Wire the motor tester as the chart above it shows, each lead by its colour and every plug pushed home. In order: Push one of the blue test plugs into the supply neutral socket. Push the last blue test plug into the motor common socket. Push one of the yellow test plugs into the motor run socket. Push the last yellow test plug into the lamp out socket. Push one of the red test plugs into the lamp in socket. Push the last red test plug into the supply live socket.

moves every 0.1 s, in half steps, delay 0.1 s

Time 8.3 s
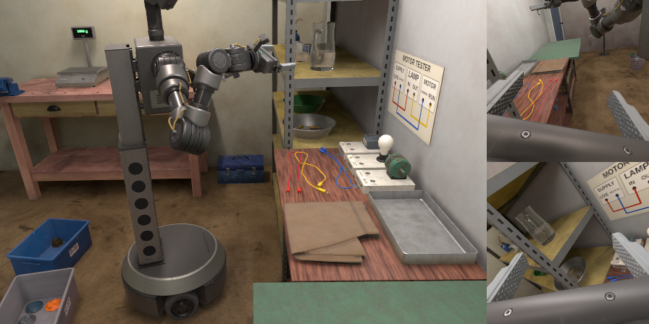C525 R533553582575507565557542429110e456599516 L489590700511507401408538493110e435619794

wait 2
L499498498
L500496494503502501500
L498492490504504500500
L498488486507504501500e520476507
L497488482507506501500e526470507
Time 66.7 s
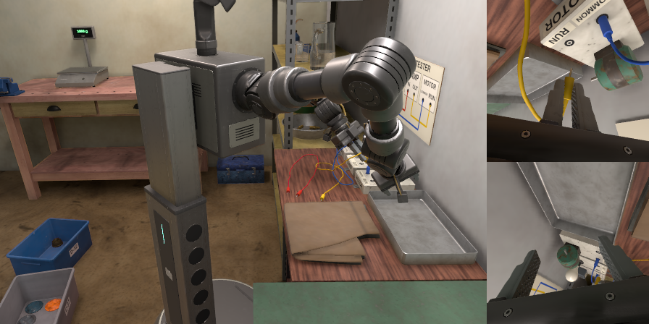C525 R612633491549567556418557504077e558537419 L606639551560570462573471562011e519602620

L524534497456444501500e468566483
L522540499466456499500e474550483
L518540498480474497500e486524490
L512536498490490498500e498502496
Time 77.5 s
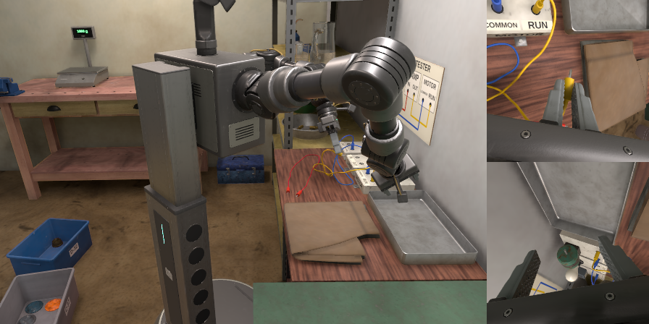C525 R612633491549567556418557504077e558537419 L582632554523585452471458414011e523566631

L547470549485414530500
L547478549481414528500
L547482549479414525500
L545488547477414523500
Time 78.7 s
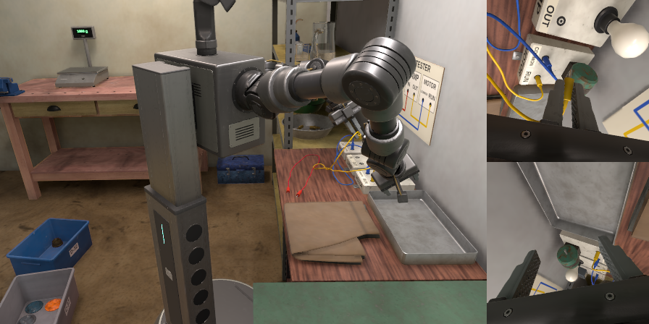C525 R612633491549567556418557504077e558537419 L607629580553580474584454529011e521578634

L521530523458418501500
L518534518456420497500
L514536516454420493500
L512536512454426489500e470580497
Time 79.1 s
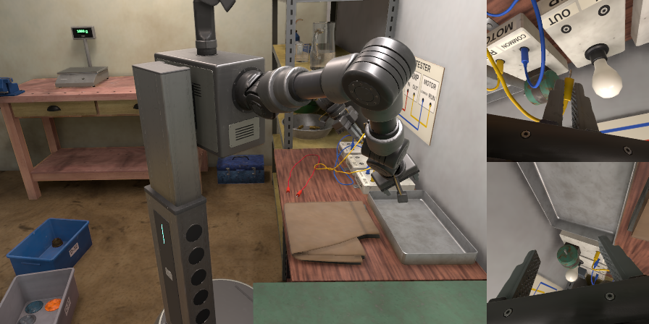C525 R612633491549567556418557504077e558537419 L612635585566574485551472581011e518592634

L510540510456432489500e468576493
L508548508464444489500e470566491
L504554506474460489500e474554493
L502550504486480494500
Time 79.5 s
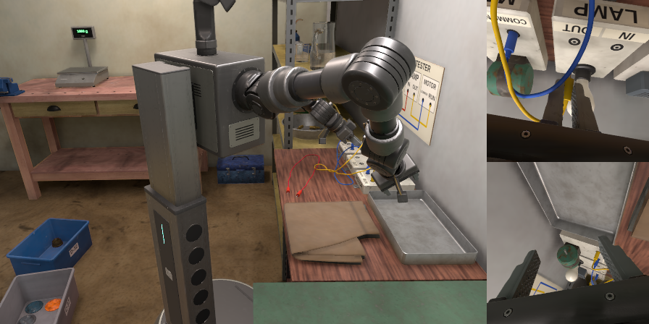C525 R612633491549567556418557504077e558537419 L613644587575566497508496600011e512608632

L500542502
L500524502
hold
L500500500
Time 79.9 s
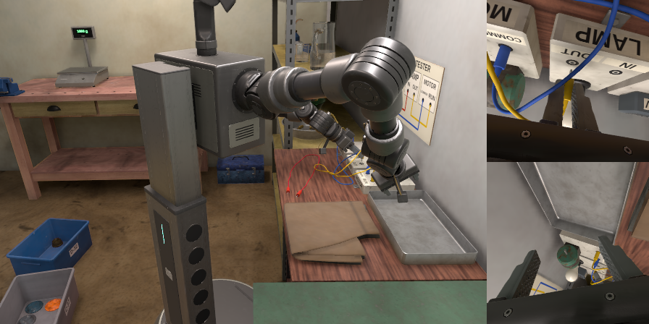C525 R612633491549567556418557504077e558537419 L614651587576565498503500600011e510613632

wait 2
L500502500
L500504500500500498500
L500508500
L500512500
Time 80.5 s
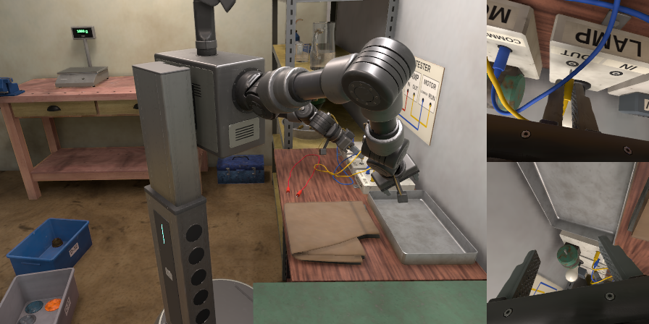C525 R612633491549567556418557504077e558537419 L614652587577564498503499600011e509613632

L500512500
L500512500
L500510500
L500512500
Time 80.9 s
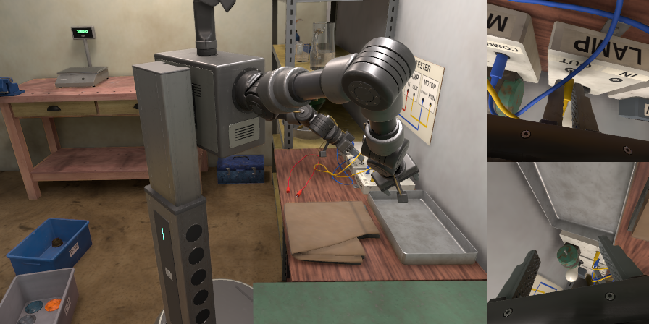C525 R612633491549567556418557504077e558537419 L614654587577564498503499600011e509614632

L500514500
L500516500
L500518500
L500518500
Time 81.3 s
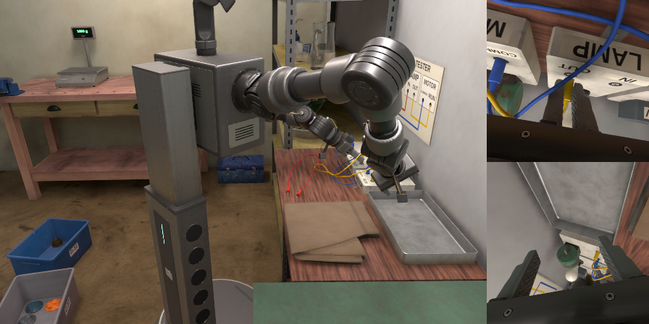C525 R611633491549567556418557504077e558537419 L614656587577563498503499600011e509614631

L500522502
L500526502
L502502500500500502500
hold
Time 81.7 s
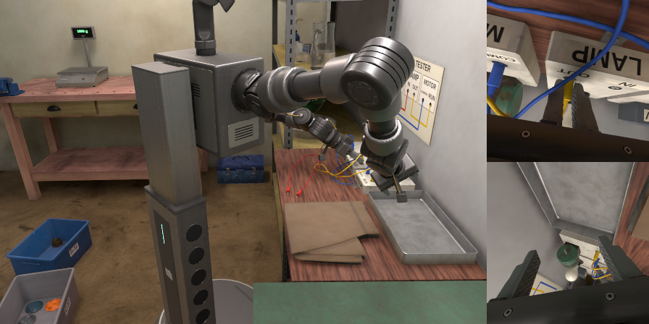C525 R611633491549567556418557504077e558537419 L614657587578563498503500600011e508615631

L502494500
hold
hold
hold
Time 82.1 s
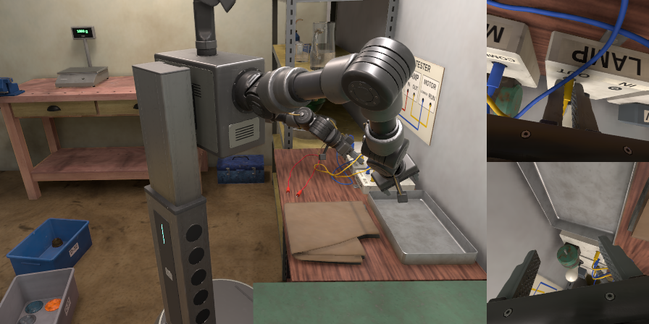C525 R612633491549567556418557504077e558537419 L614657587577564498503499600011e508615631

L500498500500500500500
L500502502
hold
hold
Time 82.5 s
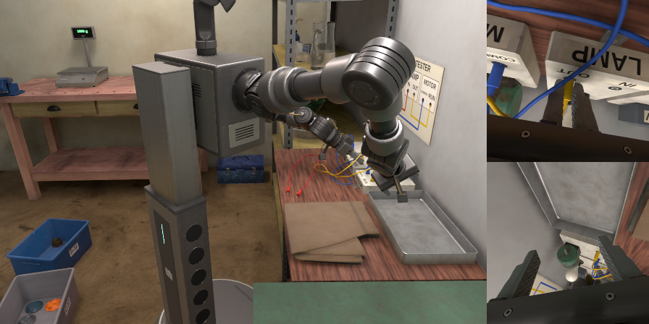C525 R612633491549567556418557504077e558537419 L614657587577564498503500600011e509615631

hold
L500502502500500502511
hold
hold
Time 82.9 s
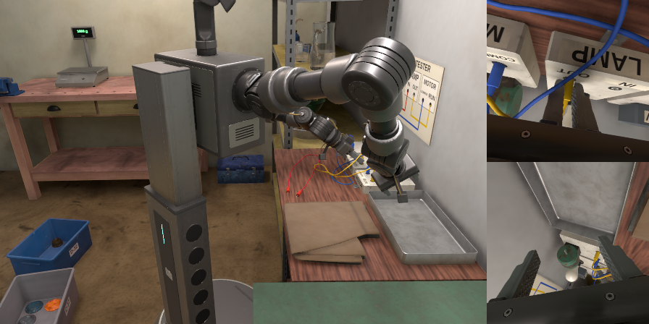C525 R612633491549567556418557504077e558537419 L614657587577564498503500600011e508615631

hold
L496500500
L480492499
L460482499
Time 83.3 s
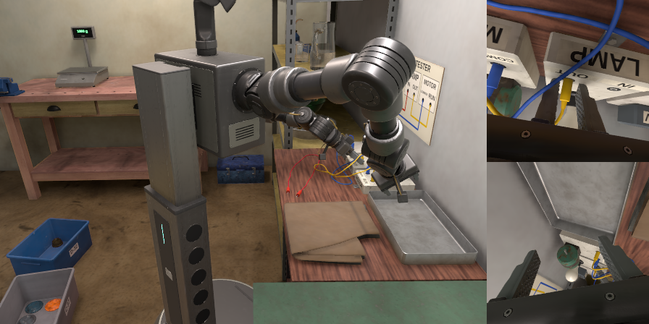C525 R612633491549567556418557504077e558537419 L614658588576564498503500600022e508615631

L438470500504508500500
L424460500512518500500
L426458500528540499500e478486557
L438462496540560499500e492458562
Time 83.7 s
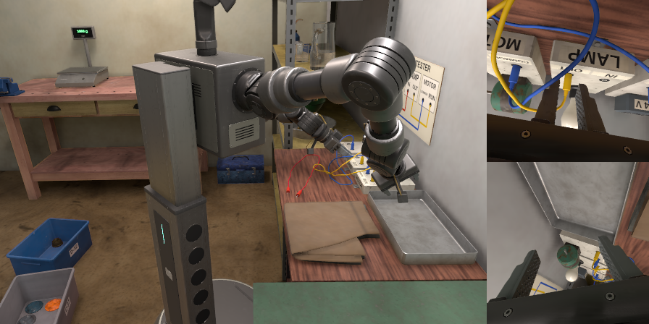C525 R612633491549567556418557504077e558537419 L600651587576565495512494599022e503618638

L448468495546572497500
L452472493548574497500
L450476493548574493500
L450474491548576491500
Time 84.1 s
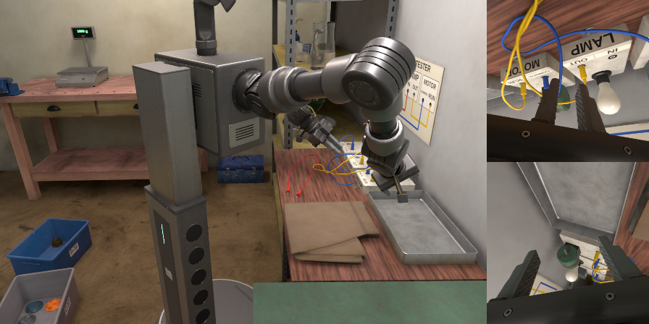C525 R612633491549567556418557504077e558537419 L590644586572567480555464575022e501609650

L450476491546576489500
L450478489544578487500
L448482485542578483500e493448536
L446484485543578481500
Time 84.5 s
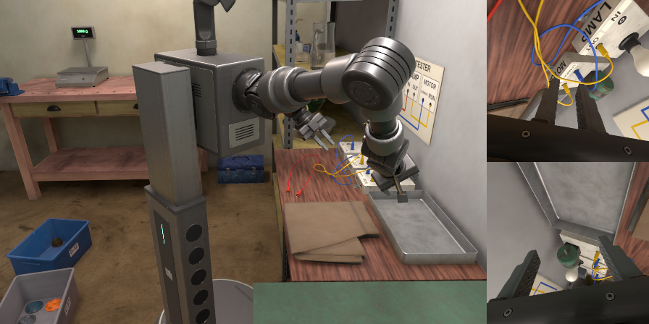C525 R612633491549567556418557504077e558537419 L579640584563569465577441523022e501598659

L446486483539576479500
L446488483539576477500
L446494481537576475500
L445496479535578473500
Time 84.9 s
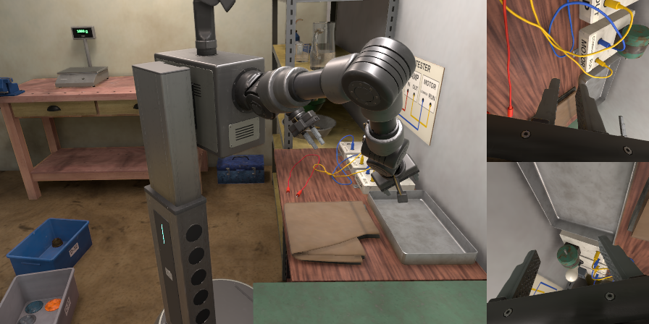C525 R612633491549567556418557504077e558537419 L568637580552572454563431465022e499590664

L445500477533578473500
L447504477531578471500
L447508477529576471500
L447512475527578469500
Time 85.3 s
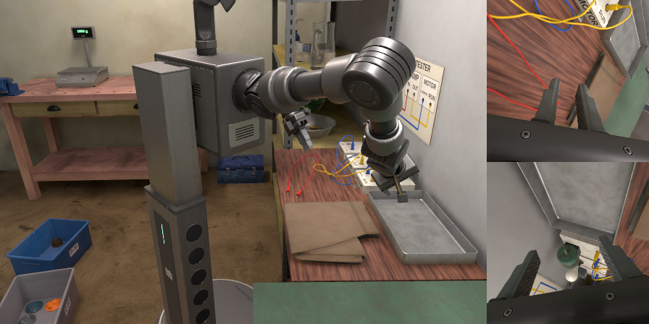C525 R612633491549567556418557504077e558537419 L559637576541574447525435429022e499585667

L451514475523578467500e506484498
L451518475523578467500
L455524475521578467500
L457528473519580464500
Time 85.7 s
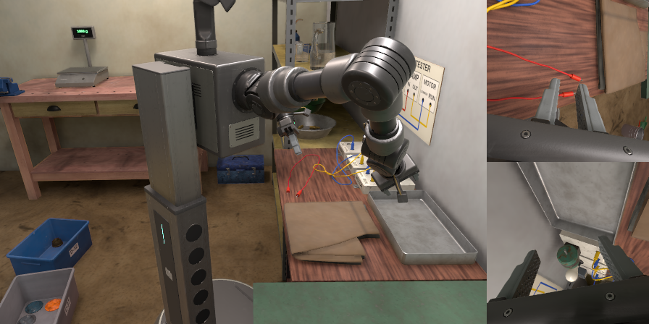C525 R612633491549567556418557504077e558537419 L547641570525577441461452421022e500582666

L463530475515580464500
L465534477513578464500
L471536479511576464500
L477538479509572466500
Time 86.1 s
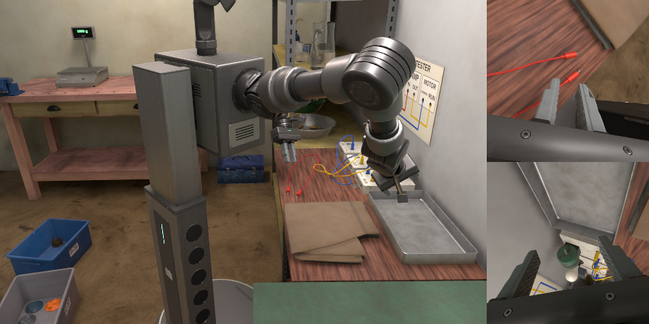C525 R612633491549567556418557504077e558537419 L539648565511578439416475453022e503582663

L484534484507564470500
L490530486505552474500
L496524492505540480500
L498518494502528488500
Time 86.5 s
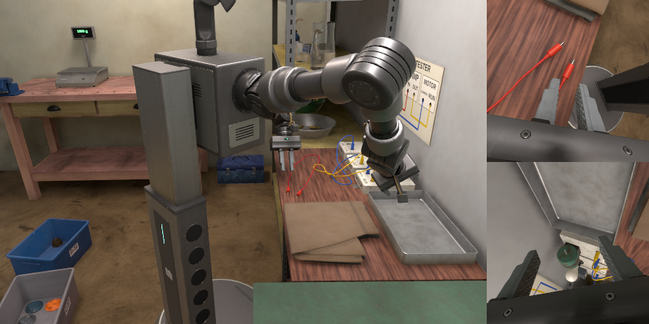C525 R612633491549567556418557504077e558537419 L536654562501580440400495492022e507583658

L498508498500516494500
hold
hold
L500500500
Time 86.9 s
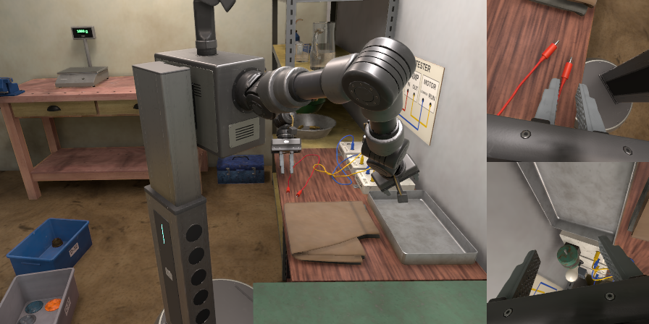C525 R612633491549567556418557504077e558537419 L536656561499580440400499502022e509583656

hold
L500502492500498500503
L500508482
L501518470
L501526464
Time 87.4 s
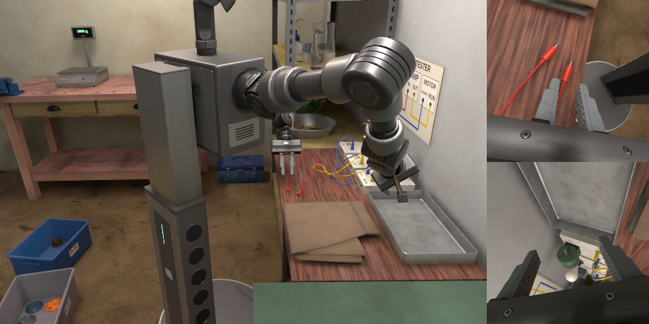C525 R612633491549567556418557504077e558537419 L536657559499580440400499501022e509584654

L499532464502498500503
L501534476502498498503
L498534486500498498503
L500530494
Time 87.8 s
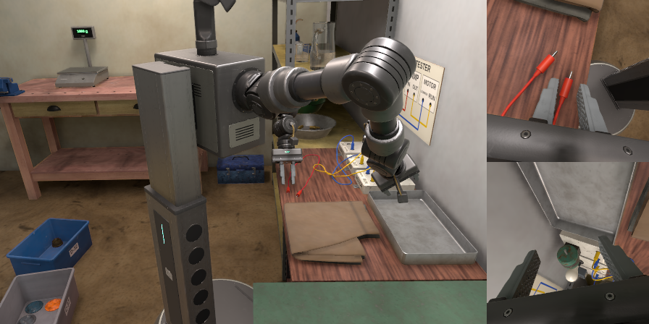C525 R612633491549567556418557504077e558537419 L536664553500581441400500500025e512589648

L500524498500500500500
L500518500
L500512500
hold
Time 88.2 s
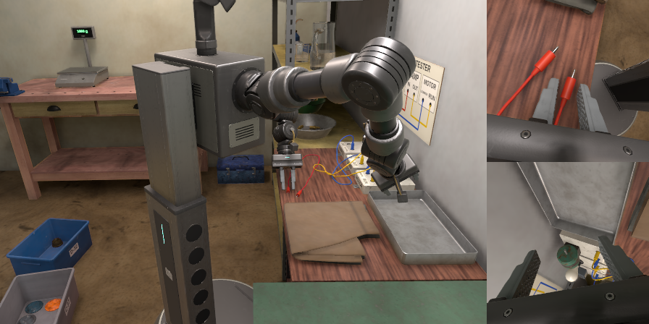C525 R612633491549567556418557504077e558537419 L537669552500581441400500500025e512593647

hold
L498502500500500500475
hold
hold
hold
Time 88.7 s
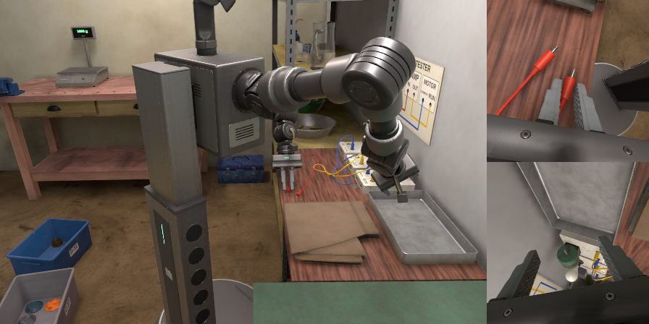C525 R612633491549567556418557504077e558537419 L536669552500581441400500500012e511593647

hold
hold
L504482500500498502500e506480502
L506460502500492504500
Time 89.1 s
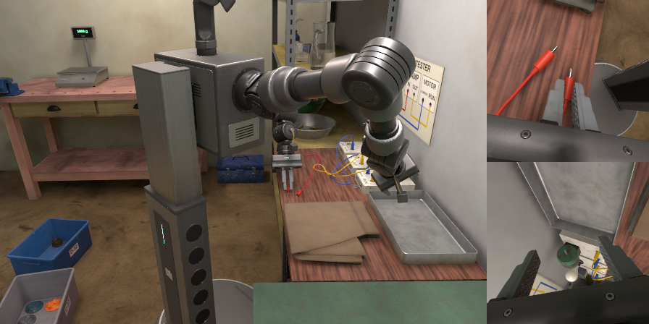C525 R612633491549567556418557504077e558537419 L536668552500581441400500500011e511593647

L512442508498472512500
L518438514495450522500
L526440519491434530500
L529446521489424534500
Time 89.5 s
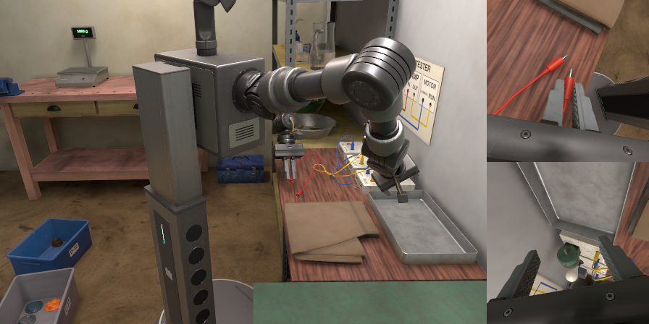C525 R612633491549567556418557504077e558537419 L539657554506580440404489475011e511588651

L533454525487420536500
L539458527485420536500
L545460529481418536500
L547462533479418533500
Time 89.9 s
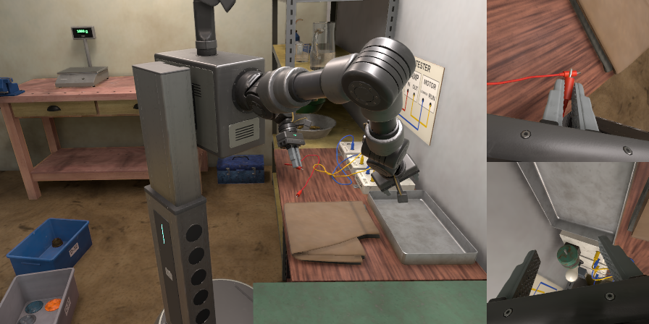C525 R612633491549567556418557504077e558537419 L547648559520577440437464432011e507587656

L549466535477420533500
L553468537475420533500
L557472538473422531500e490500512
L561476540471420531500
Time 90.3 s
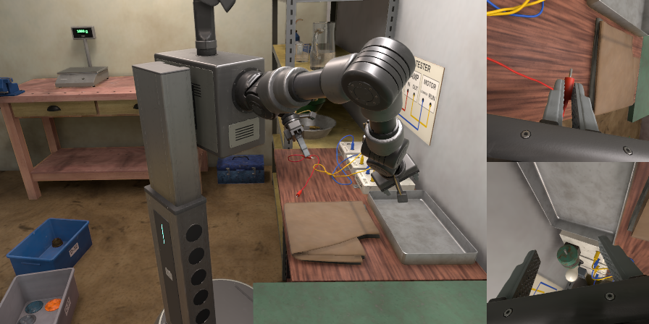C525 R612633491549567556418557504077e558537419 L557641567536574443492442419011e503588660

L561478542469422529500
L561482544467422527500
L563486544467424525500
L563488544465424525500
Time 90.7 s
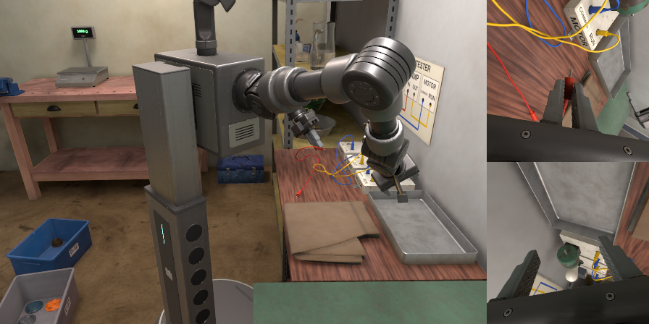C525 R612633491549567556418557504077e558537419 L570636575551571451545430444011e502590662

L563492542461424521500
L563494544459422519500
L563498544460424517500
L563500544458424517500
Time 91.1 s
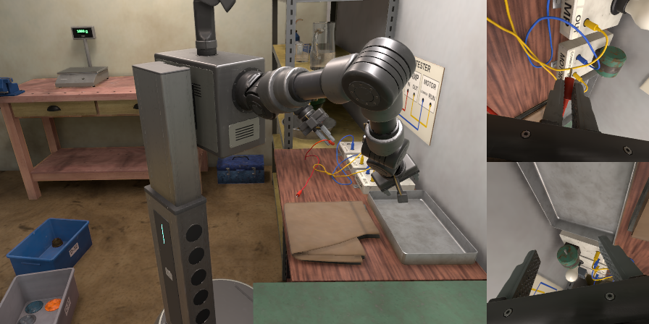C525 R612633491549567556418557504077e558537419 L583635584563568463572431497011e502594660

L561506540456424513500e507530476
L561510540454422511500
L559512538452424507500
L555514535452426505500
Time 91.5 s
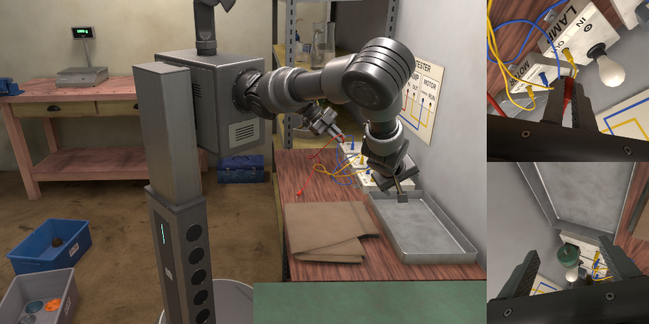C525 R612633491549567556418557504077e558537419 L596636593573565479564447555011e503600655

L549520533452426503500
L547524531450424499500
L543526525452428495500e499546454
L537528521456432493500e501538456
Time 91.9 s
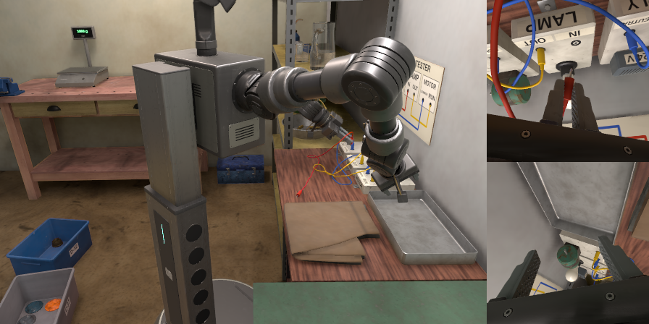C525 R612633491549567556418557504077e558537419 L606641599578562496525474593011e503611646

L534532519462442493500e501528462
L528538515470456493500
L524538511482474494500
L516536504
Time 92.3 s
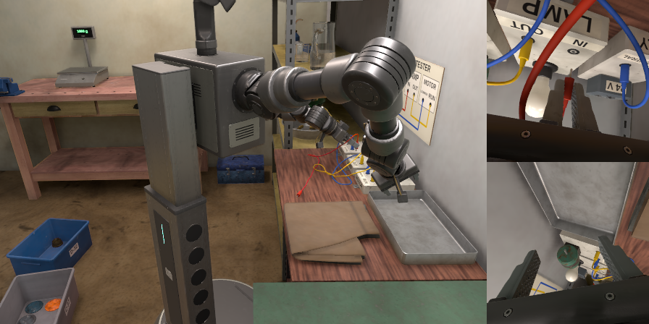C525 R612633491549567556418557504077e558537419 L613648603579560511488498599011e504617638

L508520502498498498500
L502508500
hold
hold
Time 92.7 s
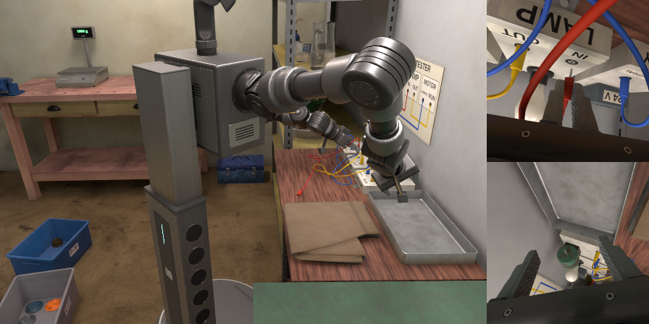C525 R612633491549567556418557504077e558537419 L614652603580559512485500599011e504618636

hold
L500500498
L500504498
L500510498
L498512500
L498512500
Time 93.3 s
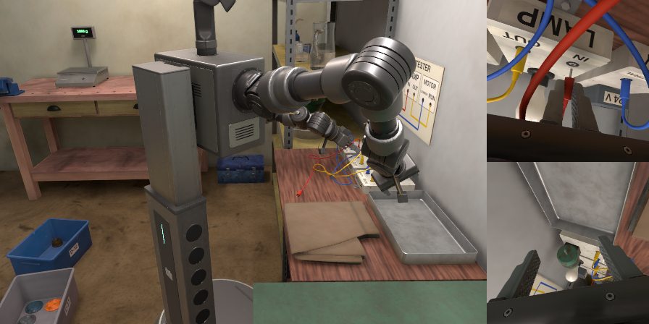C525 R612633491549567556418557504077e558537419 L614653603580559512485500599011e504618636

L500510500
L500512500
L500512500
L500514500
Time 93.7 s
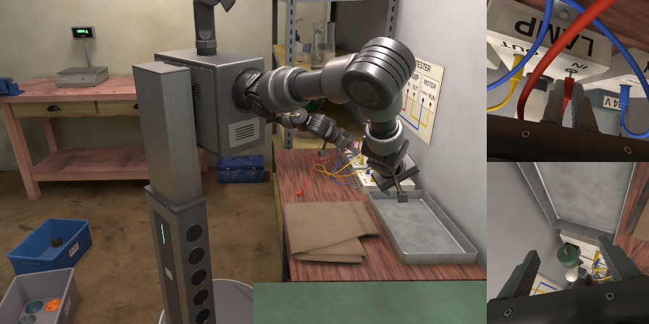C525 R612633491549567556418557504077e558537419 L614655603580559512485500599011e504619635

L500516500
L500518500
L500520500
L500524500
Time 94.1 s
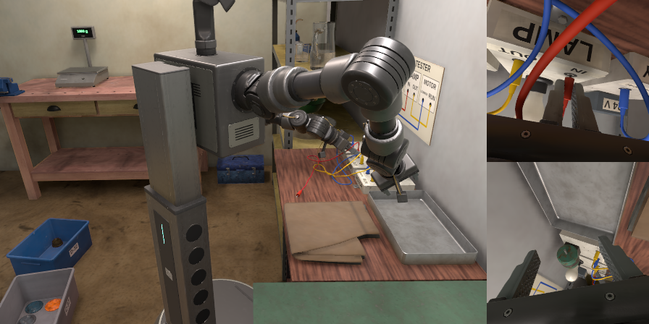C525 R611633491549567556418557504077e558537419 L614656603581558512485500599011e503619635

L502502500500500500500
L502498500500500502500
hold
hold
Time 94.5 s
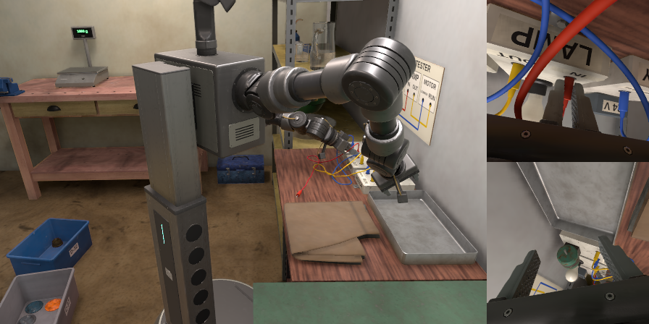C525 R612633491549567556418557504077e558537419 L614657603580558512485500599011e503619635

hold
hold
L500498500500500502500
L500500502
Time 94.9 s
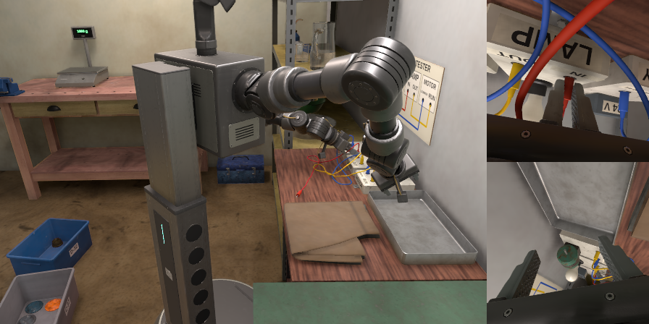C525 R612633491549567556418557504077e558537419 L614657603580559512485500599011e503619635

hold
hold
hold
L500500502500500500511
hold
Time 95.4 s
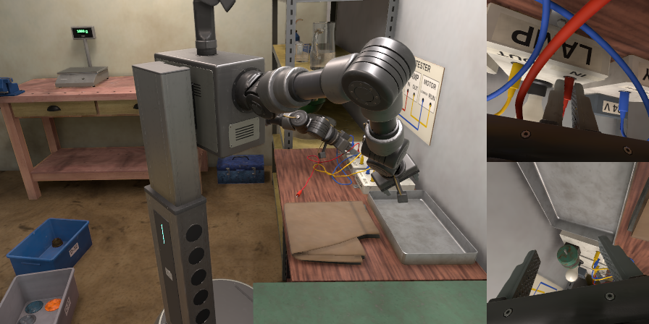C525 R612633491549567556418557504077e558537419 L614657603579560512485500599011e504619635

hold
hold
L496500500
L480492497
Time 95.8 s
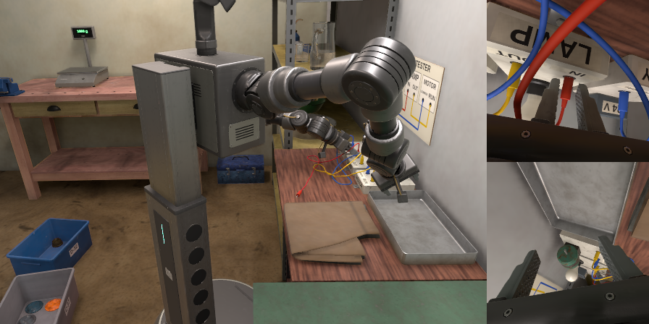C525 R612633491549567556418557504077e558537419 L614657603579560512485500599022e504619635

L460484493502502500500
L438470488506508502500
L426460488512518504500
L430458488524540509500e471504539
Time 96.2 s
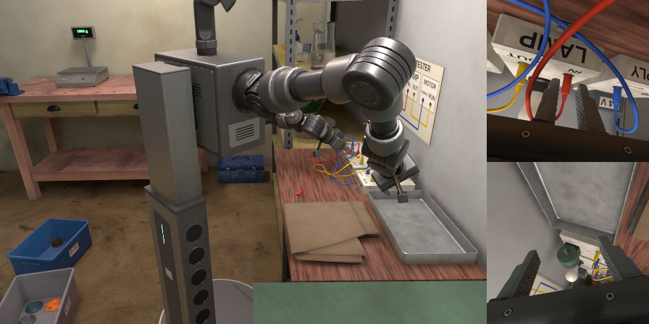C525 R612633491549567556418557504077e558537419 L607654602579560511487498599022e499622639

L442464486538560513500e489486536
L454470487546572515500e505466534
L458474485546576513500e515452534
L458476483546578509500e517442538
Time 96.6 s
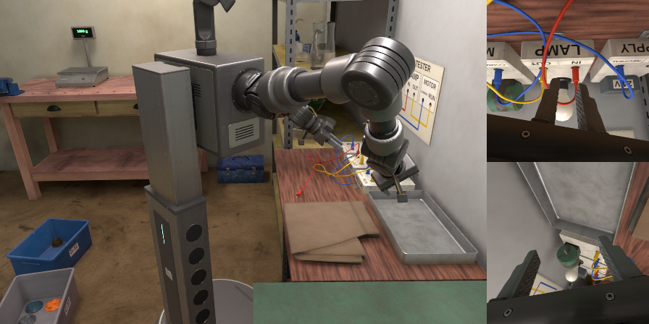C525 R612633491549567556418557504077e558537419 L595646599577564497524476594022e496620647

L456478481546578505500
L459478479544578503500
L459480477544578499500
L459482475542580495500
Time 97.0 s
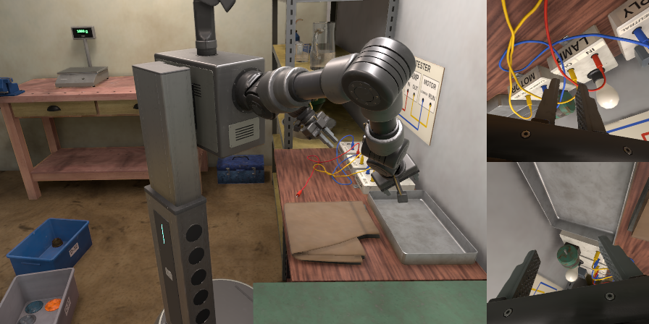C525 R612633491549567556418557504077e558537419 L586641595567571480567452557022e499609654

L457484471540580493500
L459486469538580491500
L459488467536580489500
L459492467534580485500
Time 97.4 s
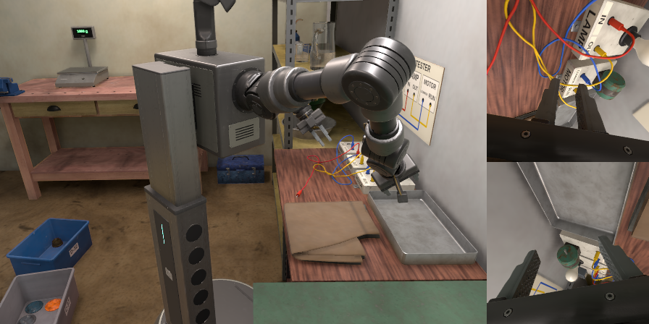C525 R612633491549567556418557504077e558537419 L578638589556576466580440497022e501599658

L457494465532580483500
L457498463531580481500
L459498459529580479500
L459502459525580477500
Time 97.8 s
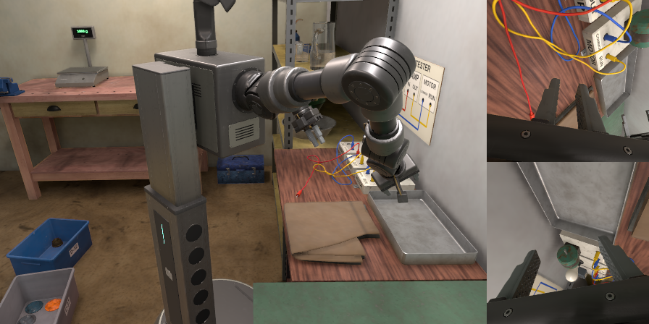C525 R612633491549567556418557504077e558537419 L569637582543579457555439443022e503593659

L459506457523582475500
L461512457521582475500
L463514459521582473500
L463516459517582470500
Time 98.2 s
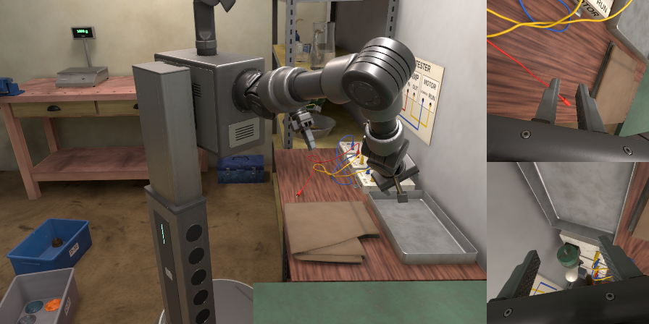C525 R612633491549567556418557504077e558537419 L561638574530581449502446416022e505590657

L465520457515582470500
L467522459511580470500
L469526461509582468500
L471530463507582466500
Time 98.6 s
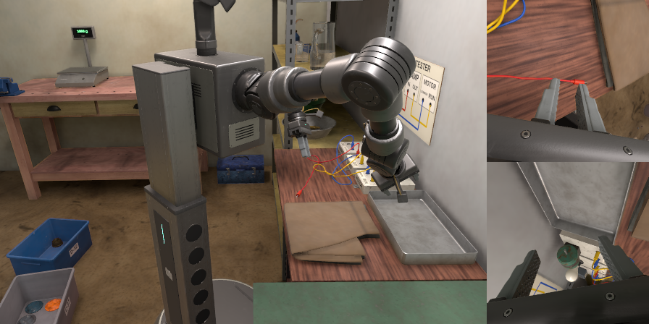C525 R612633491549567556418557504077e558537419 L554642565516582445445461426022e509589653

L475534463505582466500
L479534467501578468500
L483534474499574470500
L487532480499564474500
